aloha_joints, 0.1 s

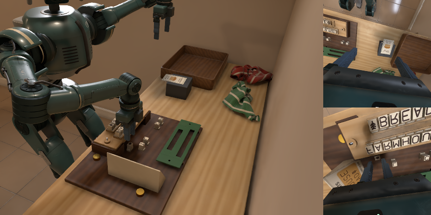R joints 92 40 -100 110 -91 81 -110, 420 -144 89, -1 0 -100, 1 100 0, 26. L joints 122 63 -87 113 -63 112 -124, 356 278 334, 0 0 -100, 0 100 0, 110. Torso joints 362. Base. Camera 781 -811 715, -29 78 -55, 92 38 6
[2.126, 1.092, -1.527, 1.966, -1.103, 1.952, -2.170, 1.00, 1.610, 0.706, -1.749, 1.921, -1.590, 1.420, -1.916, 0.23, 0.362, 0.000, 0.000, 0.000]

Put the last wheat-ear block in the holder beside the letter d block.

[2.126, 1.092, -1.527, 1.966, -1.102, 1.952, -2.170, 1.00, 1.589, 0.707, -1.760, 1.924, -1.622, 1.397, -1.918, 0.23, 0.362, 0.000, 0.000, 0.000]
